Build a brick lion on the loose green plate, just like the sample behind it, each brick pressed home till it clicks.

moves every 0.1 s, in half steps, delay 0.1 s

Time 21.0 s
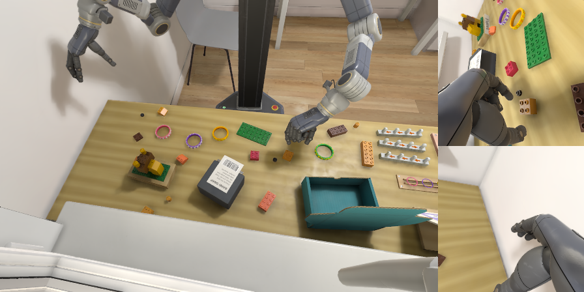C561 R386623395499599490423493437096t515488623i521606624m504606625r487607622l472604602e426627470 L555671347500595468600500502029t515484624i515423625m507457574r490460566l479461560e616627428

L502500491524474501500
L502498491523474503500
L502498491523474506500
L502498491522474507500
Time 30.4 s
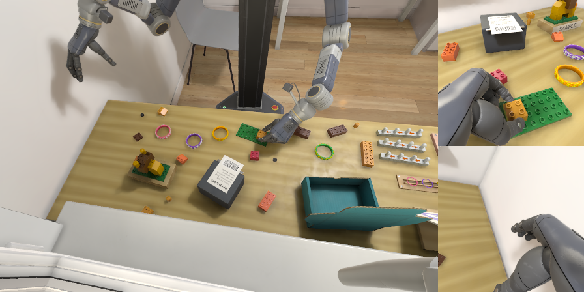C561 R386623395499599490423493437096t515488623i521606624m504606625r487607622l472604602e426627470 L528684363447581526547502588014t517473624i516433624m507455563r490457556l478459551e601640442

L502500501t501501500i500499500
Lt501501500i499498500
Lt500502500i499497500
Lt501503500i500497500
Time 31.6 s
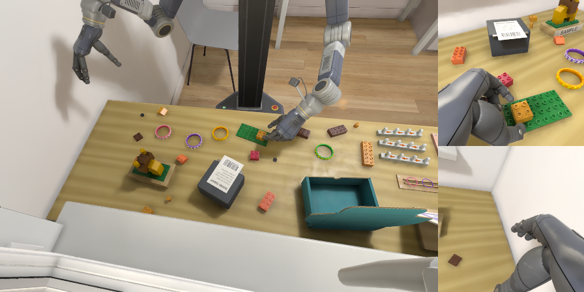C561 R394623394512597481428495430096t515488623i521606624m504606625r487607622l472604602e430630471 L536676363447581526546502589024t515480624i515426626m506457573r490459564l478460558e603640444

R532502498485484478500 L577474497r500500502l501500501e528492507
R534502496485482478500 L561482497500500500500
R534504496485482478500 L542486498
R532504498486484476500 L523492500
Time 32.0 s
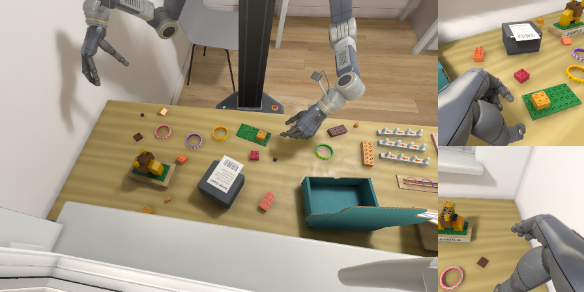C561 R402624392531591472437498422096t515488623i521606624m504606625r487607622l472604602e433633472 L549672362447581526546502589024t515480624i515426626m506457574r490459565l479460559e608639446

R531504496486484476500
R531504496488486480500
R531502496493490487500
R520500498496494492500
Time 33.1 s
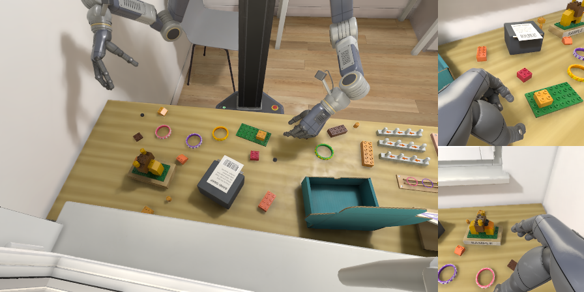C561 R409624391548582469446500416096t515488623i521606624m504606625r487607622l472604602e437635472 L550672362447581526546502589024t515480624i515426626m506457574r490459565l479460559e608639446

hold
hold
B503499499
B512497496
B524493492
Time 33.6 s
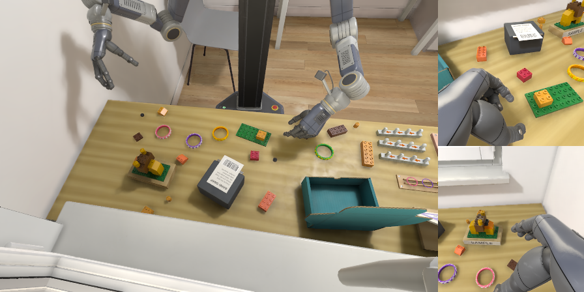C561 R409624391548582469446500416096t515488623i521606624m504606625r487607622l472604602e436635470 L550671361447581526547502588024t515480624i515426626m506457574r490459565l479460559e607639443

B536489488
B544487486
B549485484
B551485484
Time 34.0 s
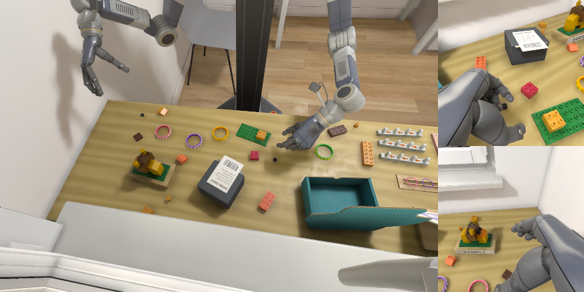C561 R399624379547582467443500418096t515488623i521606624m504606625r487607622l472604602e428635456 L539672344448581528550502587024t515480624i515426626m506457574r490459565l479460559e598639422

B548486484
B542487486
R504496508 B533490489
B523493493
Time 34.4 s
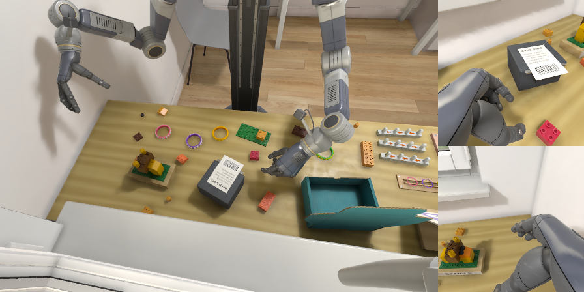C561 R388625366546582465440500420096t515488623i521606624m504606625r487607622l472604602e422635445 L525672325450581531554501584024t515480624i515426626m506457574r490459565l479460559e590639405

B510497496
hold
hold
hold
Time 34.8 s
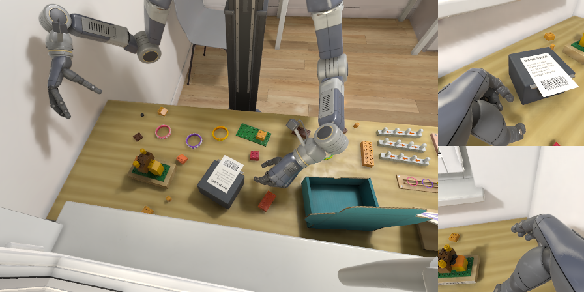C561 R384624363545582465439500421096t515488623i521606624m504606625r487607622l472604602e419635441 L521671320450581531555502584024t515480624i515426626m506457574r490459565l479460559e587639399

hold
hold
hold
hold
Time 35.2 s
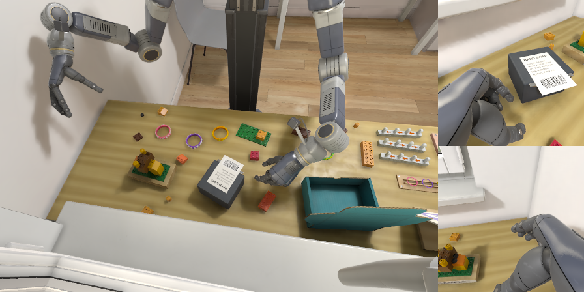C561 R384625363545582465439500421096t515488623i521606624m504606625r487607622l472604602e419635441 L521672320450581531555501584024t515480624i515426626m506457574r490459565l479460559e587639398

hold
hold
R522504502500498500500 L503478502500494500500
R546512503500496500500 L503454502500486500500
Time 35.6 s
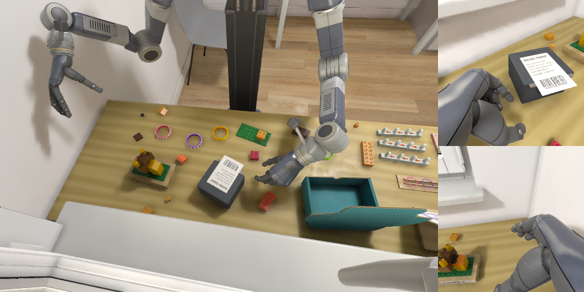C561 R384624363545582465438500421096t515488623i521606624m504606625r487607622l472604602e419635441 L521672320450581531555502584024t515480624i515426626m506457574r490459565l479460559e587639398

R571518507500490500500 L505432504501474498500
R588522511500484500500 L505420507500466497500
R598524511500482500500 L507416508500464497500
R601526508500480500500 L505418507501466498500
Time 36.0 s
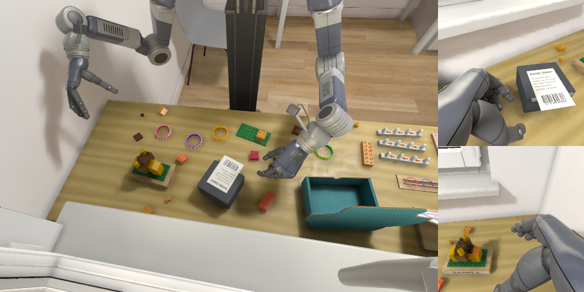C561 R401629365548582469446500416096t515488623i521606624m504606625r487607622l472604602e433642441 L522656321446582520536501593024t515480624i515426626m506457574r490459565l479460559e584641404

R601528508500478500500 L505432504501474498500e506496492
R601528508500480500500 L503450502500484500500e514492486
R602526509500480500500 L502472501502492501500e509494489
R602526509500480500500 L500490503
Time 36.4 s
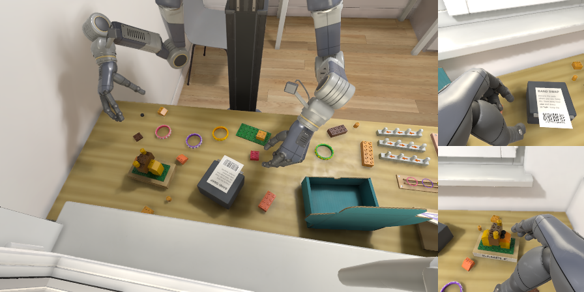C561 R420635366552582475457500410096t515488623i521606624m504606625r487607622l472604602e447646440 L522643321444582511520501598024t515480624i515426626m506457574r490459565l479460559e585641403

R598526508500480500500
R591524508500482500500
R571518507501488498500
R548512507501494498500
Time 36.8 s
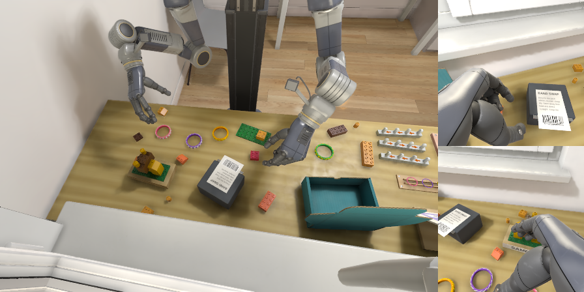C561 R444641368555582483472499404096t515488623i521606624m504606625r487607622l472604602e473645439 L522642321443582511518500598024t515480624i515426626m506457574r490459565l479460559e586640402

R525506504
hold
hold
hold
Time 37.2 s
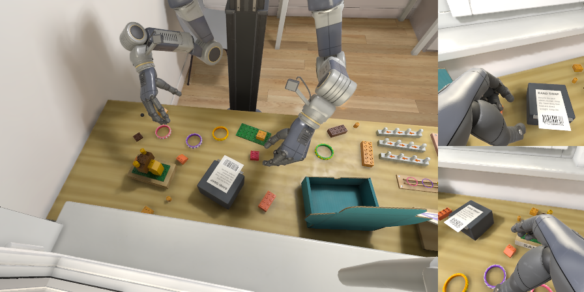C561 R449642369555582485473500404096t515488623i521606624m504606625r487607622l472604602e477644440 L522642321443582511519500598024t515480624i515426626m506457574r490459565l479460559e586640402

hold
hold
B501498496
B505491485
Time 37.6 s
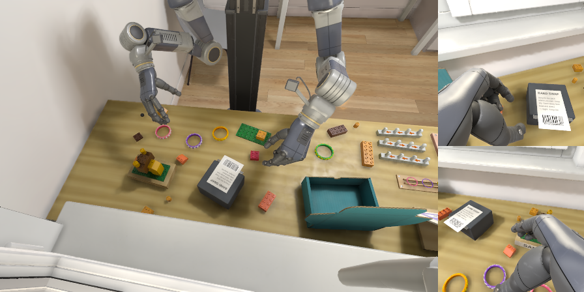C561 R448642369555582484473500404096t515488623i521606624m504606625r487607622l472604602e477644440 L522642321443582511519500598024t515480624i515426626m506457574r490459565l479460559e585640402

B511482470
B517473455
B520466443
B522461435
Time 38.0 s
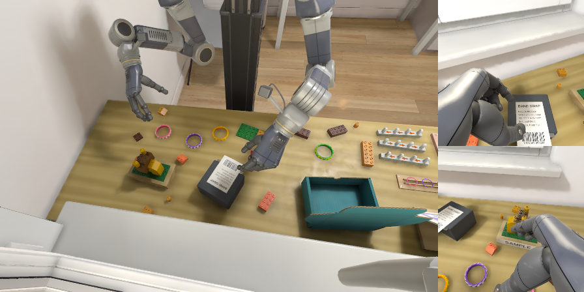C561 R427642373553582478461500408096t515488623i521606624m504606625r487607622l472604602e464644440 L494642316445582518531500595024t515480624i515426626m506457574r490459565l479460559e567640389

L498498503498500499500 B523459431
B523459431
R503498505 B521462436
B518467445
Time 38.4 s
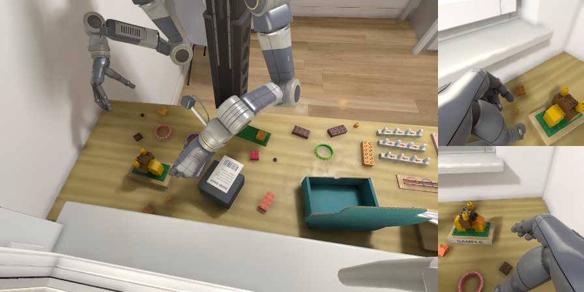C561 R394642387547582467443500418096t515488623i521606624m504606625r487607622l472604602e444644444 L447642317451582529550500586024t515480624i515426626m506457574r490459565l479460559e534640373

B515474456
B510483470
B505493486
hold
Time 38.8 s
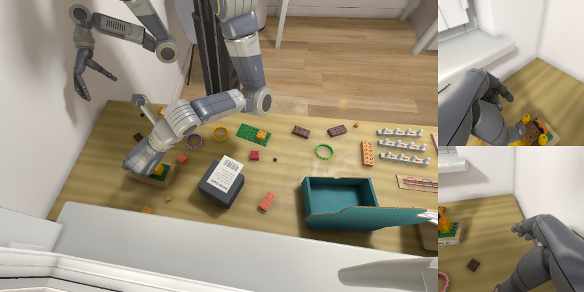C561 R379643396544582462435500424096t515488623i521606624m504606625r487607622l472604602e436644447 L425642321454582533559500581024t515480624i515426626m506457574r490459565l479460559e518640368

hold
hold
hold
L496500502
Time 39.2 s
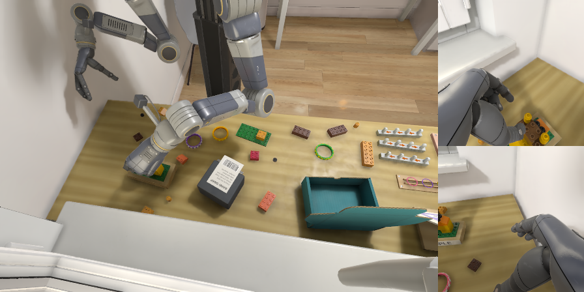C561 R381642395544582463435500424096t515488623i521606624m504606625r487607622l472604602e436644447 L427642321453582533558500581024t515480624i515426626m506457574r490459565l479460559e518640368

hold
hold
hold
L501510493498490499500t500501501i500499500
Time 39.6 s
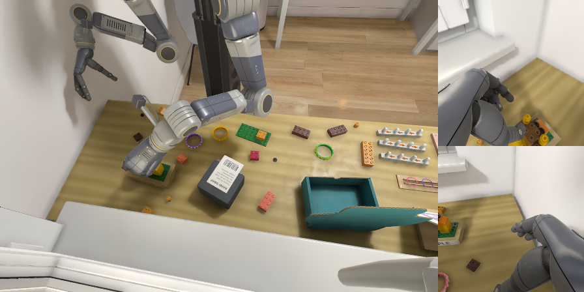C561 R380642395544582463435500424096t515488623i521606624m504606625r487607622l472604602e436644447 L427642321453582533558500581024t515480624i515426626m506457574r490459565l479460559e518640368

L500522484498480496500
L498522486498472496500t500501500
L499518489497468495500
L499516489497466495500
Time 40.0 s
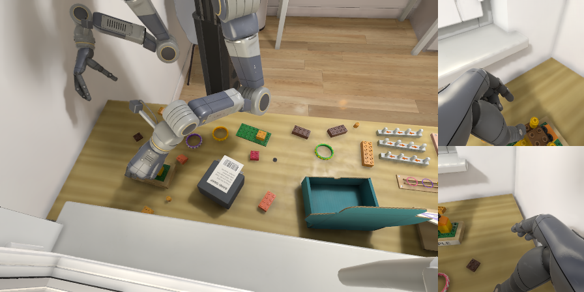C561 R380642395544582463435500424096t515488623i521606624m504606625r487607622l472604602e436644447 L426647317451584523541500591026t515481624i515425626m506456574r490459565l479460559e516643373

L499518489498464493500
L499518489498464493500
L499516489498464493500
L499516489499464494500
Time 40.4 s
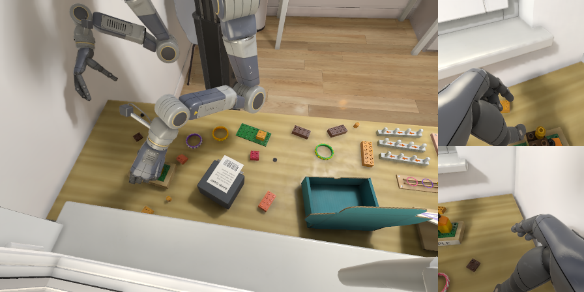C561 R380642395544582463435500424096t515488623i521606624m504606625r487607622l472604602e436644447 L426651314450586510519500598026t515482624i515425626m506456574r490459565l479460559e513644376

L499518489499464494500
L499518489499464494500
L499516489501464493500
L499516489501466493500e485490460
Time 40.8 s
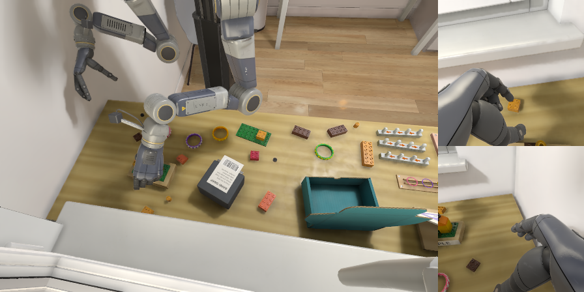C561 R380642395544582463435500424096t515488623i521606624m504606625r487607622l472604602e436644447 L426655310454589495488499599026t515482624i515425626m506456574r490459565l479460559e509643373

L498516486501466493500e482488458
L498518486501464493500e477486459
L497516488502464494500
L499516489502464494500
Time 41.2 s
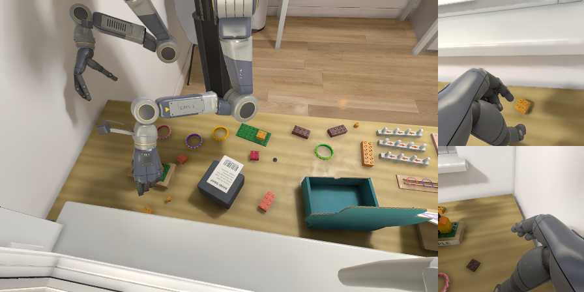C561 R380642395544582463435500424096t515488623i521606624m504606625r487607622l472604602e436644447 L425659306462591484462500592026t515482624i515425626m506456574r490459565l479460559e504641365

L497516488502464494500
L497518488504466495500
L497516488504466495500
L497516488504464495500
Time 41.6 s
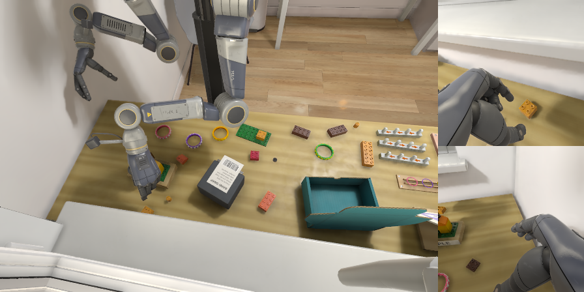C561 R380642395544582463435500424096t515488623i521606624m504606625r487607622l472604602e436644447 L425663303471593477439500579026t515482624i515425626m506456574r490459565l479460559e496637358

L497516488504464495500
L498516486505466497500
L497516485505466497500
L498520483505470497500
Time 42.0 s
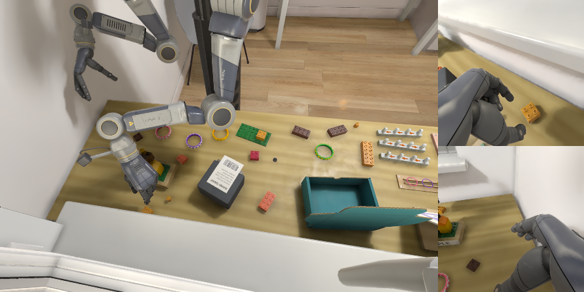C561 R380642395544582463435500424096t515488623i521606624m504606625r487607622l472604602e436644447 L424667299480594474420500560026t515482624i515425626m506456574r490459565l479460559e485632354

L498520483502478497500
L500512490501488498500
hold
L502500501
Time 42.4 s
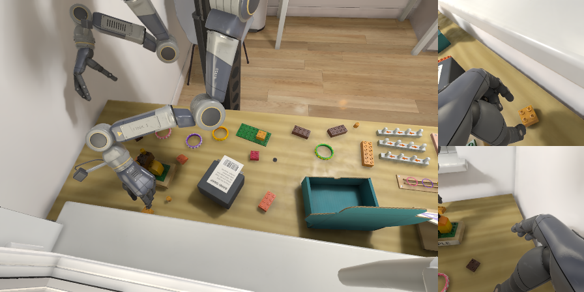C561 R380642395544582463435500424096t515488623i521606624m504606625r487607622l472604602e436644447 L424670297485595473414500550026t515482624i515425626m506456574r490459565l479460559e481630352

hold
L501502498
L503518492
L503538487503498500500
L501550486
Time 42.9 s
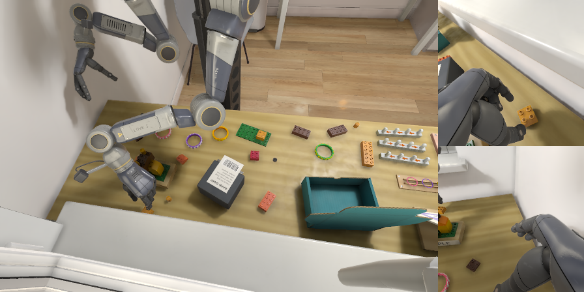C561 R380642395544582463435500424096t515488623i521606624m504606625r487607622l472604602e436644447 L424674295485595474414500550026t515482624i515425626m506456574r490459565l479460559e480630352

L498550486e489492494
L497542490500500500500
L499528494
L498514499
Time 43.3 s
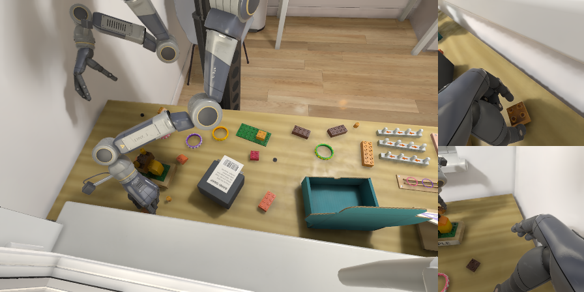C561 R380642395544582463435500424096t515488623i521606624m504606625r487607622l472604602e436644447 L424684293485596475413500550026t515482624i515425626m506456574r490459565l479460559e478628352

hold
L502498501
hold
Lt500496500i500505499
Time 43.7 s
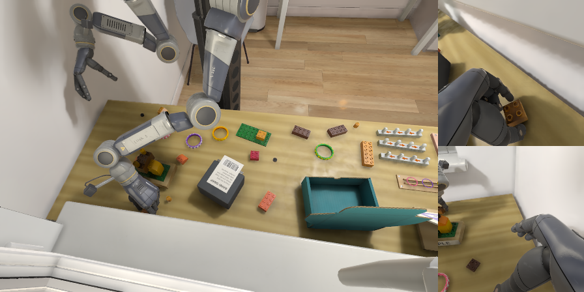C561 R380642395544582463435500424096t515488623i521606624m504606625r487607622l472604602e436644447 L423685292485596475413500550026t515482624i515425626m506456574r490459565l479460559e478628352

Lt500495500i500506499
Li500505500
Lt500496500i500503500
Lt500497500i500504500
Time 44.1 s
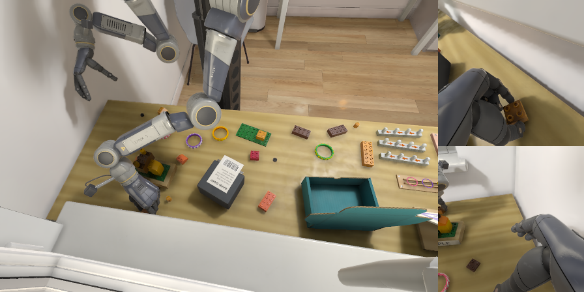C561 R380642395544582463435500424096t515488623i521606624m504606625r487607622l472604602e436644447 L424685292485596475413500550019t515477624i515431625m506456574r490459565l479460559e478628352

Lt500496500i500504500
Lt500499500i500501500
Lt500494499i500506499m500500499r500500499l500500499
Lt500489497i501511497m500500497r500500497l500500497
Lt501488497i502512497l501500497
Lt501487497i502513497m500500497r500500497
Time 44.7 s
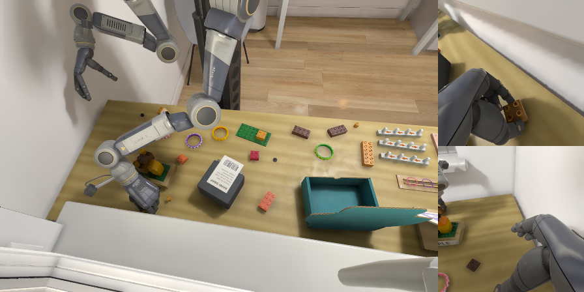C561 R380642395544582463435500424096t515488623i521606624m504606625r487607622l472604602e436644447 L424685292485596475413500550015t515475624i516433625m506456572r490459563l479460557e478628352

Lm500500497r500500497l501499498
Lm500500497l500500498
Lm500500497r500500497l500500498
Lm500500497l500500498
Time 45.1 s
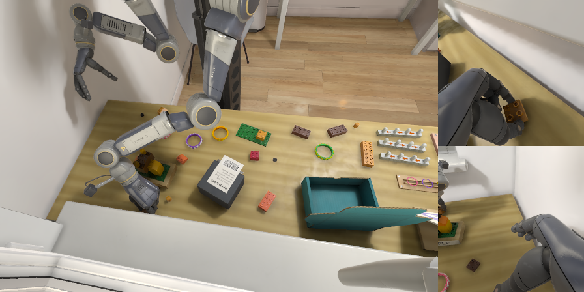C561 R380642395544582463435500424096t515488623i521606624m504606625r487607622l472604602e436644447 L424685292485596475413500550015t515475624i516433625m506456568r490459560l479460554e478628352

Lm500500497r500499497l500499498
hold
L502498501m500500497r500499498l500499498
L502486501
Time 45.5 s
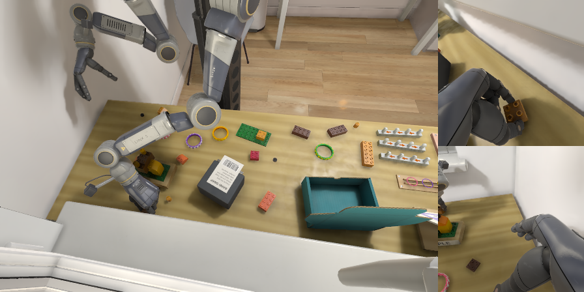C561 R380642395544582463435500424096t515488623i521606624m504606625r487607622l472604602e436644447 L424685292485596475413500550015t515475624i516433625m506456565r490459557l478459552e478628352

L504472501
L516456502m500499499r500499499
L530446504
L546436503
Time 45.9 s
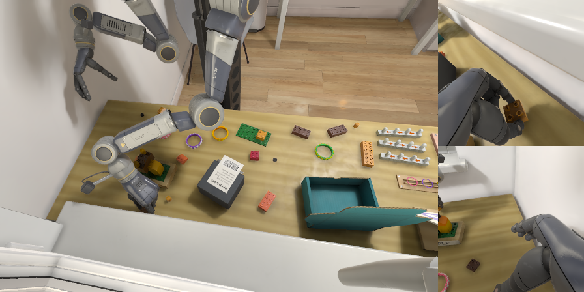C561 R380642395544582463435500424096t515488623i521606624m504606625r487607622l472604602e436644447 L427676293485596475413500550015t515475624i516433625m506455563r490458556l478459551e482630352

L559430503
L568428505
L570432504e547510499
L568436505
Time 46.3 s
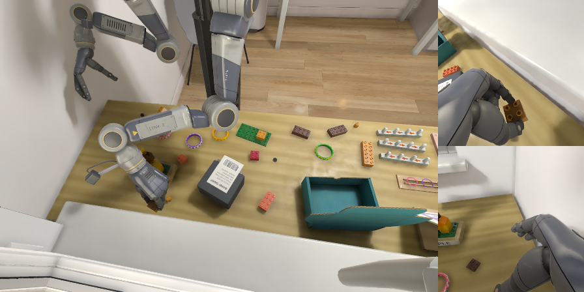C561 R380642395544582463435500424096t515488623i521606624m504606625r487607622l472604602e436644447 L441661293485596475413499550015t515475624i516433625m506455562r490458556l478459551e492633352

L562440503
L549452503
L533468503
L518484504
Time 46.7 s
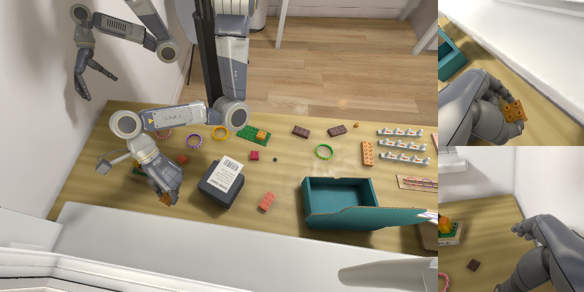C561 R380642395544582463435500424096t515488623i521606624m504606625r487607622l472604602e436644447 L451651294485596475413499550015t515475624i516433625m506455562r490458556l478459551e498634353

L506494502
hold
hold
B500501501
B497505508
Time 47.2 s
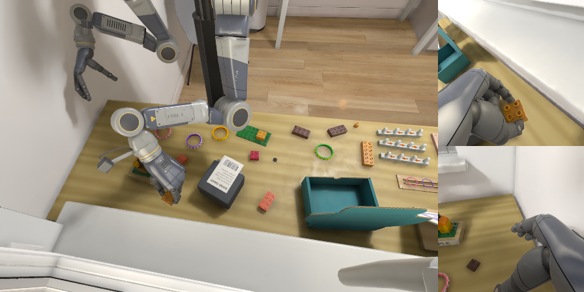C561 R380642395544582463435500424096t515488623i521606624m504606625r487607622l472604602e436644447 L452650294485596475413500550015t515475624i516433625m506455562r490458556l478459551e499634353

B491513522
B485522538
B480529552
Lt502487497 B475535562
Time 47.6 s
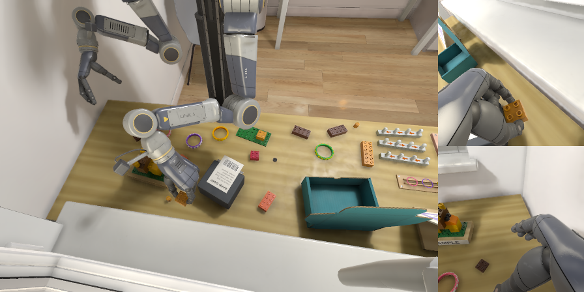C561 R391643388547582466442500419096t515488623i521606624m504606625r487607622l472604602e446643443 L472650293488596473409500542015t515475624i516433625m506455562r490458556l478459551e518634356

B473538567
B472538568
B473536566
B476533560
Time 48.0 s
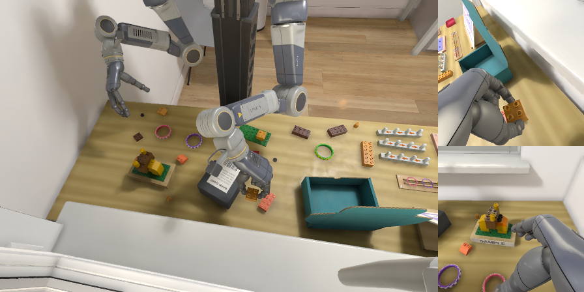C561 R425642374552582477459500409096t515488623i521606624m504606625r487607622l472604602e466644440 L523650297493596472403500523015t516475624i516433625m506455562r490458556l478459551e555634369

B481528550
B486521537
B492512522
hold
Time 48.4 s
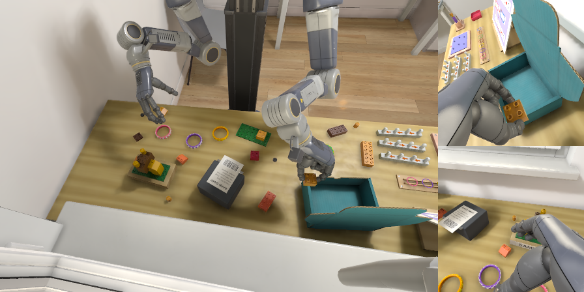C561 R449642369555582484472500404096t515488623i521606624m504606625r487607622l472604602e477644439 L556650306497596471400499509015t516475624i516433625m506455562r490458556l478459551e574634380

hold
hold
hold
hold
